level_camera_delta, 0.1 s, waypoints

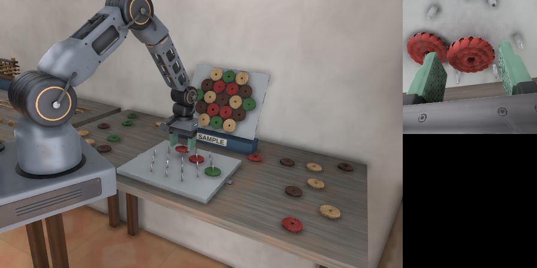R -43 454 1020, 0 100 1, -89 0 46, 62. Base. Camera 524, 2 37 93, 100 -6 0

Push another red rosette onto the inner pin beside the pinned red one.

R500496500499500500500 B500500500
